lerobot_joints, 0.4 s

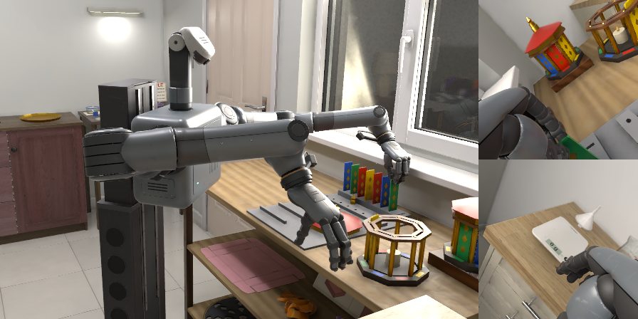R joints 46 102 -34 119 -107 78 -111, 500 -328 226, 0 0 -100, 85 -53 0, 96, tips 17 -13 122, 29 106 123, 6 107 125, -18 107 121. L joints 47 69 -28 56 106 -73 -56, 649 494 142, 8 -7 -99, -71 70 -11, 0, tips 16 -40 123, 24 -55 124, 6 -55 124, -13 -40 64. Torso joints 609. Base. Camera 601 -1248 665, -28 92 -27, 96 29 2
{"right_j1.pos": 46.1, "right_j2.pos": 102.3, "right_j3.pos": -34.5, "right_j4.pos": 118.9, "right_j5.pos": -107.1, "right_j6.pos": 77.6, "right_j7.pos": -110.8, "right_grip.pos": 100, "right_thumb_x.pos": 16.9, "right_thumb_y.pos": -12.7, "right_thumb_z.pos": 121.9, "right_index_x.pos": 29.1, "right_index_y.pos": 106.0, "right_index_z.pos": 123.5, "right_middle_x.pos": 5.6, "right_middle_y.pos": 107.0, "right_middle_z.pos": 124.6, "right_ring_x.pos": -18.0, "right_ring_y.pos": 106.8, "right_ring_z.pos": 121.1, "left_j1.pos": 47.1, "left_j2.pos": 68.5, "left_j3.pos": -27.6, "left_j4.pos": 56.4, "left_j5.pos": 106.4, "left_j6.pos": -72.8, "left_j7.pos": -56.3, "left_grip.pos": 0, "left_thumb_x.pos": 16.2, "left_thumb_y.pos": -40.4, "left_thumb_z.pos": 123.1, "left_index_x.pos": 24.2, "left_index_y.pos": -55.1, "left_index_z.pos": 124.3, "left_middle_x.pos": 5.6, "left_middle_y.pos": -54.7, "left_middle_z.pos": 124.4, "left_ring_x.pos": -13.2, "left_ring_y.pos": -40.3, "left_ring_z.pos": 63.7, "t1.pos": 608.8, "forward.pos": 0.0, "left.pos": 0.0, "turn_left.pos": 0.0}

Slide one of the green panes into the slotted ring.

{"right_j1.pos": 46.1, "right_j2.pos": 102.2, "right_j3.pos": -34.5, "right_j4.pos": 118.9, "right_j5.pos": -107.1, "right_j6.pos": 77.6, "right_j7.pos": -110.8, "right_grip.pos": 100, "right_thumb_x.pos": 16.8, "right_thumb_y.pos": -12.7, "right_thumb_z.pos": 121.9, "right_index_x.pos": 29.1, "right_index_y.pos": 105.9, "right_index_z.pos": 123.5, "right_middle_x.pos": 5.6, "right_middle_y.pos": 107.0, "right_middle_z.pos": 124.6, "right_ring_x.pos": -18.0, "right_ring_y.pos": 106.8, "right_ring_z.pos": 121.1, "left_j1.pos": 48.8, "left_j2.pos": 70.4, "left_j3.pos": -26.6, "left_j4.pos": 57.4, "left_j5.pos": 106.4, "left_j6.pos": -75.4, "left_j7.pos": -54.2, "left_grip.pos": 0, "left_thumb_x.pos": 20.5, "left_thumb_y.pos": -68.9, "left_thumb_z.pos": 108.8, "left_index_x.pos": 23.2, "left_index_y.pos": -41.0, "left_index_z.pos": 117.7, "left_middle_x.pos": 5.6, "left_middle_y.pos": -40.7, "left_middle_z.pos": 116.6, "left_ring_x.pos": -13.2, "left_ring_y.pos": -40.5, "left_ring_z.pos": 58.8, "t1.pos": 608.8, "forward.pos": 0.0, "left.pos": 0.0, "turn_left.pos": 0.0}
